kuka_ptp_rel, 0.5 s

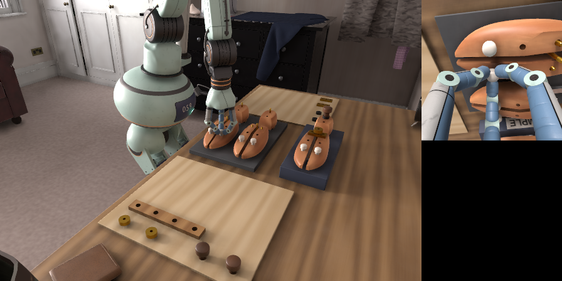R joints 28 25 130 17 19 -98, 302 -167 75, 0 4 -100, 59 81 3, 10, tips 0 -11 145, 12 6 146, -12 8 145. Torso joints 281. Base. Camera 698 -959 538, -42 76 -49, 88 48 0

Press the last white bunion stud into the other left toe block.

PTP_REL {A1 -0.10, A2 0.37, A3 -0.06, A4 0.23, A5 -0.31, A6 -0.15}
GRIP(0.0)
SET_thumb({thumb_x 0.0, thumb_y -11.9, thumb_z 6.6})
SET_index({index_x 14.9, index_y 8.0, index_z 10.9})
SET_middle({middle_x -13.7, middle_y 8.0, middle_z 9.8})
